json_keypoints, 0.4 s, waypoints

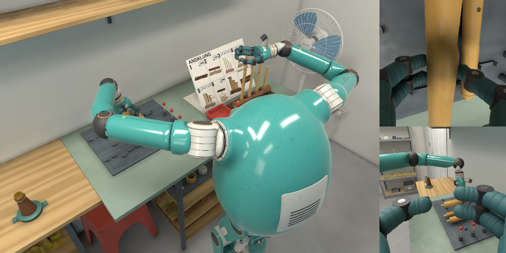R 384 -112 393, 8 100 1, 100 -8 1, 23, tips 0 -21 130, 12 20 130, -12 20 130. L 539 356 102, 6 -30 -95, 13 -94 31, 32, tips 0 24 145, 12 -25 146, -12 -25 146. Base. Camera -519 515 961, 69 -30 -66, -42 -91 -2
{"right": {"points": [374.0, -231.6, 392.3, 362.2, -110.2, 392.9, 405.4, -113.8, 393.4], "thumb": [0.0, -20.8, 129.7], "index": [11.5, 19.8, 130.5], "middle": [-11.5, 19.5, 130.4]}, "left": {"points": [531.5, 392.6, 216.1, 541.9, 332.1, 109.9, 535.3, 380.8, 94.0], "thumb": [0.0, 23.9, 145.1], "index": [11.5, -25.0, 146.4], "middle": [-11.5, -24.9, 146.1]}, "base": [0.0, 0.0, 0.000]}

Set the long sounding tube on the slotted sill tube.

{"right": {"points": [374.0, -231.7, 392.3, 362.2, -110.3, 393.0, 405.6, -113.9, 393.5], "index": [11.5, 19.6, 130.4], "middle": [-11.5, 19.6, 130.3]}, "left": {"points": [518.0, 276.7, 275.8, 536.4, 196.9, 186.1, 546.3, 227.6, 168.4], "thumb": [0.0, 3.3, 137.3], "index": [11.5, -7.9, 141.4], "middle": [-11.5, -8.8, 141.5]}}
